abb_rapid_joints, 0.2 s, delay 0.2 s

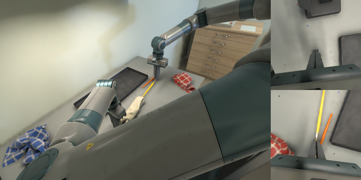R joints 68 32 -95 100 -112 77 -25, 559 -142 797, 0 0 -100, 99 11 0, 4. L joints 60 54 -87 108 66 -76 -35, 519 317 796, 0 0 -100, 100 -2 0, 2. Torso joints 774. Base. Camera 195 531 1378, 48 -56 -67, -79 -61 -5
T_ROB_R: MoveAbsJ [68.1,32.2,-95.2,100.0,-111.8,77.3,-25.4], vmax, fine, tool0;
T_ROB_R: g_MoveTo 3.9;
T_ROB_L: MoveAbsJ [60.0,54.2,-86.7,108.0,66.2,-75.7,-34.7], vmax, fine, tool0;
T_ROB_L: g_MoveTo 2.3;
Set_torso [773.9];
Set_base [0.0,0.0,0.0];

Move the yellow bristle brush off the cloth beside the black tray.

T_ROB_R: MoveAbsJ [67.3,39.3,-94.6,102.2,-111.8,76.0,-25.7], vmax, fine, tool0;
T_ROB_R: g_MoveTo 5.9;
T_ROB_L: g_MoveTo 0.5;
Set_base [0.0,-0.2,0.0];
